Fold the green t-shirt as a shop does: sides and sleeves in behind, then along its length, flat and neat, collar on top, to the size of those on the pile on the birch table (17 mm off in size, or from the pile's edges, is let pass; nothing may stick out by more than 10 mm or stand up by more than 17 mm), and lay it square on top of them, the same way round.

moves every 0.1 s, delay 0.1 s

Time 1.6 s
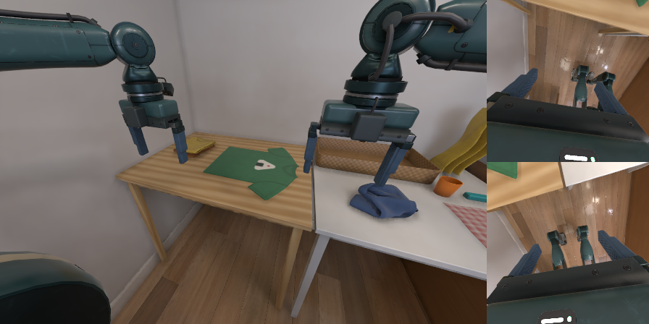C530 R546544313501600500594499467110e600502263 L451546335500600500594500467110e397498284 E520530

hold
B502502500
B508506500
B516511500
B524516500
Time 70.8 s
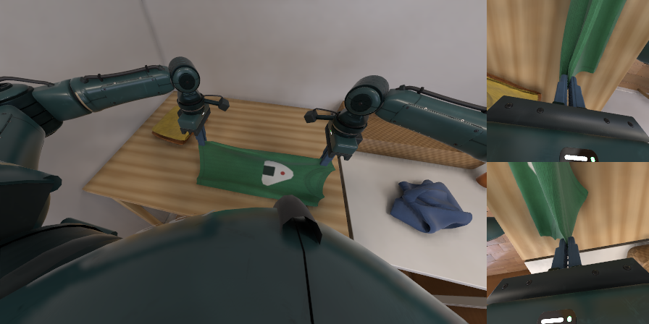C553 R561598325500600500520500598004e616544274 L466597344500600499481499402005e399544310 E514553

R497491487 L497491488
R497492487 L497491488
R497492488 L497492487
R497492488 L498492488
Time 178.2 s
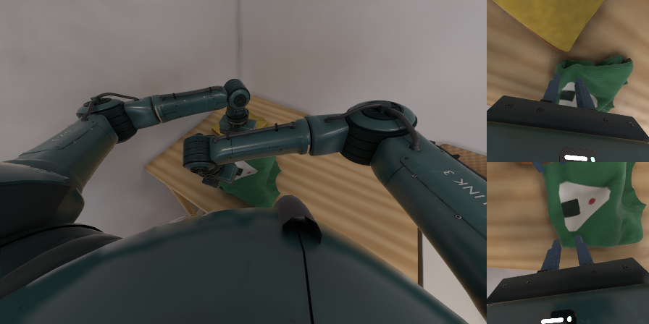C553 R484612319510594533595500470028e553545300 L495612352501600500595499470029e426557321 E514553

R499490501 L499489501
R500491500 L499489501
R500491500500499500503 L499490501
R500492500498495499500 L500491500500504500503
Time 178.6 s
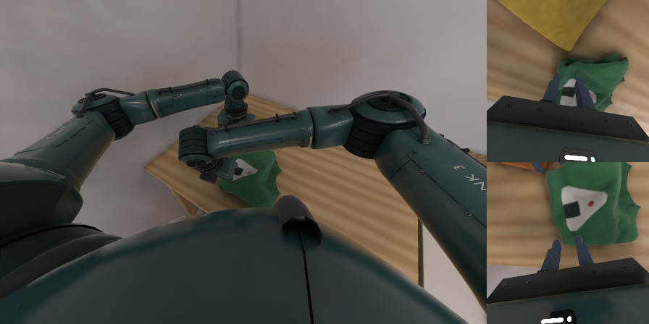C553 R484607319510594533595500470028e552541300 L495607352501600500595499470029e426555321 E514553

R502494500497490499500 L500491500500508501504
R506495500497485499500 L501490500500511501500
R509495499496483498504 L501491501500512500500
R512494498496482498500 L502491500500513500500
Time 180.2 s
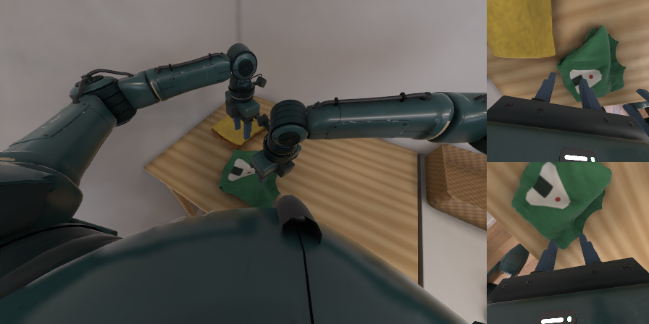C553 R520599313497599515580493560043e595533292 L499593353500600500555500417045e430547324 E514553

R534499494497487498500e527494481 L505497500500509500503
R532499494497488499500 L505497500500508500500
R531499494497489499503 L505498500500508500500
R528500495498490499500 L504498500500507500500
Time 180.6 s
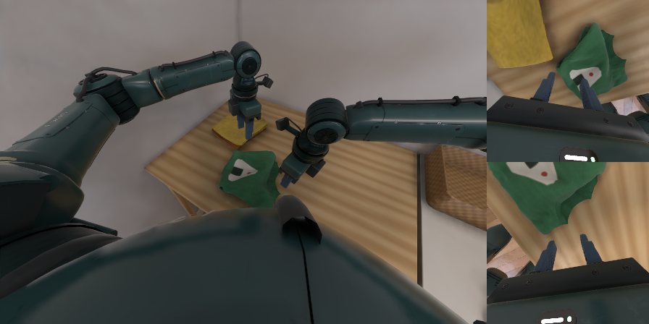C553 R535599311497599510566495575046e608532283 L501592353500600500543500410048e432547325 E514553

R526500495498492499500 L503498500500506500500
R523500496498493498500 L503499500500506500500
R519500497498494498500 L504500500500505500503
R511500498499496499500
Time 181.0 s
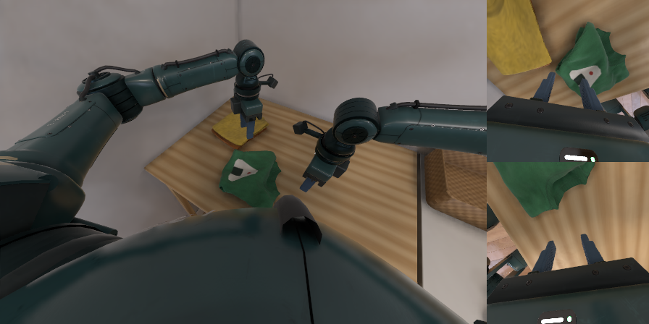C553 R546599309498600506555496583049e616532275 L503591353500600499533500406048e433546325 E514553

R504500499
hold
hold
hold
hold
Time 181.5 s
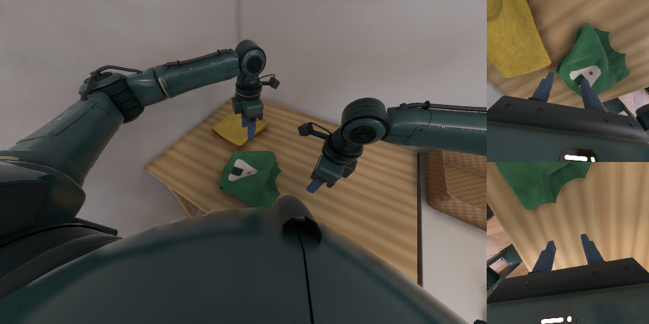C553 R549599308498600505552496585049e618532273 L503592353500600499532500405051e434546325 E514553

R495502499500499500500
R490503498500498500500
R486505497499498500500
R484506497499497500500
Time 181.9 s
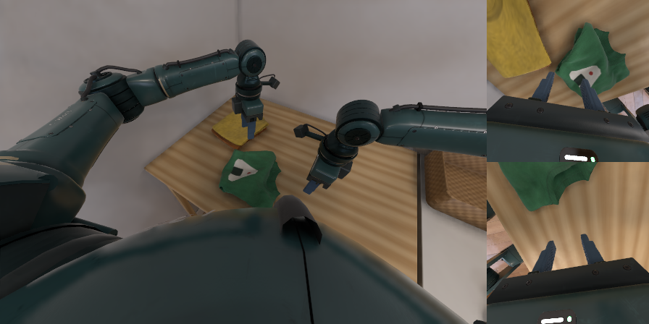C553 R546600308498600505551497586049e616532275 L503592353500600499532500405051e434546325 E514553

R483507497499497500500e487500513
R482507496500497500500
R480508496500496500500 L500499500
R479509496499495499500
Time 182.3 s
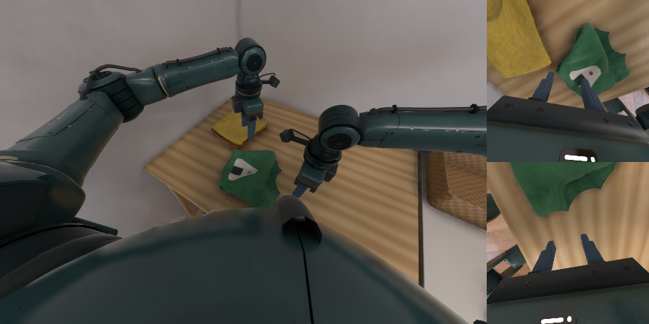C553 R539602306498600504546497589049e611532280 L503591353500600499532500405051e434546325 E514553

R480510496499495499500
R480511496499495500500
R481512497499495500500
R483512497499495500500
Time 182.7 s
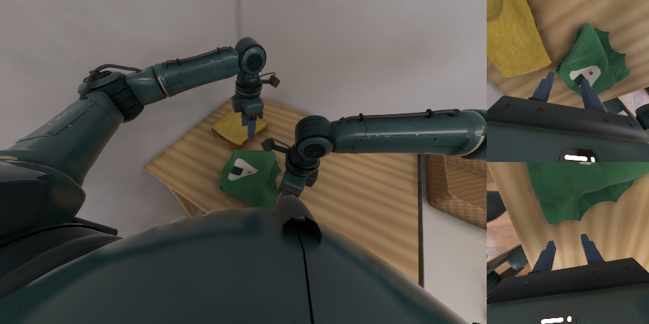C553 R530607304499600502539498592049e603535286 L503590353500600499532500405051e434546325 E514553

R485512498499495500500
R487512498499495500500
R489512498499496499500
R490513499
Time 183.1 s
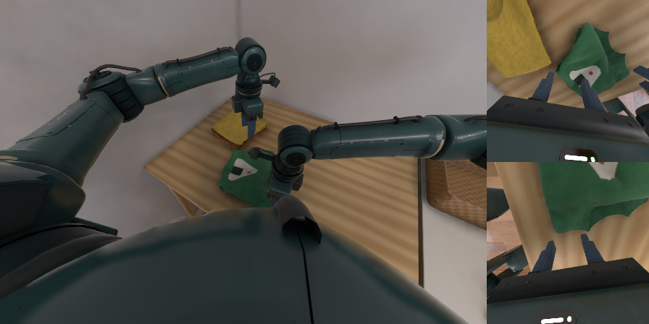C553 R523612303500600500532500595049e597539290 L503590353500600499532500405051e434546325 E514553

R492513499500499500500
R493512499
R494511499
R495510500
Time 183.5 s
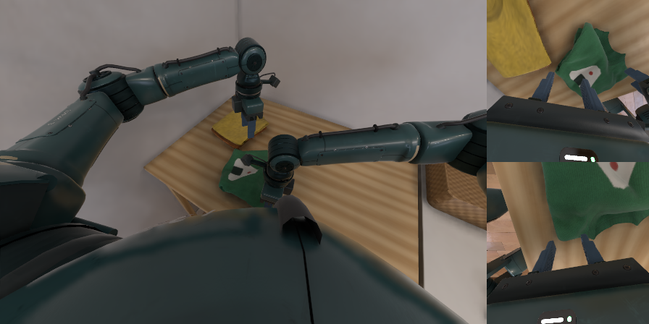C553 R520618303500600500531500595049e593542292 L503590353500600499532500405051e434546325 E514553

R497509500
R498509500
R499508500
R499506500
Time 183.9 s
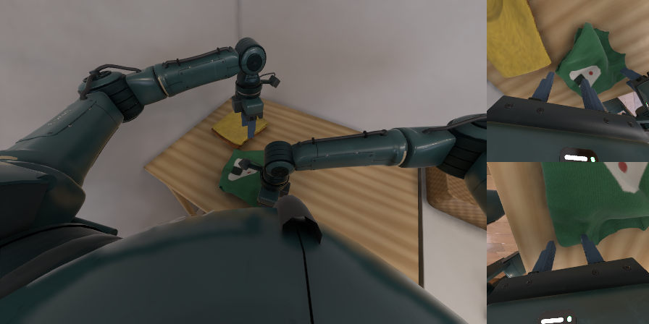C553 R518622302500600500531500595049e591545293 L503590353500600499532500405051e434546325 E514553

hold
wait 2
R500501500
R500502500
R500503500
